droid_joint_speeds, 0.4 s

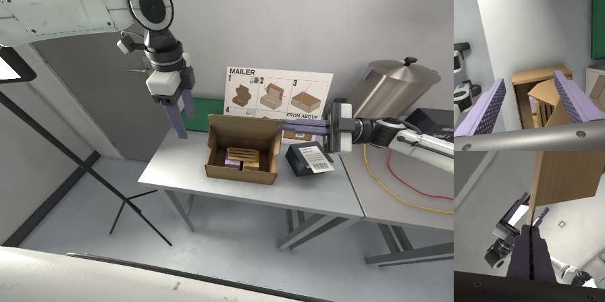R joints 76 54 -93 84 1 61 40, 497 -91 1102, -1 100 0, -84 -1 -55, 2. L joints 115 39 -102 99 105 -89 -31, 479 181 1087, 10 1 -100, 100 1 10, 75. Torso joints 403. Base. Head 9 49. Camera 147 12 1369, 65 10 -75, 15 -99 0

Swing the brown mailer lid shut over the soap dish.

[-0.09, 0.05, 0.06, 0.09, -0.03, -0.03, -0.25, 1.00, 0.00, 0.00, 0.00, 0.00, 0.00, 0.00, 0.00, 0.42, 0.000, 0.000, 0.000, 0.000, 0.00, 0.00]
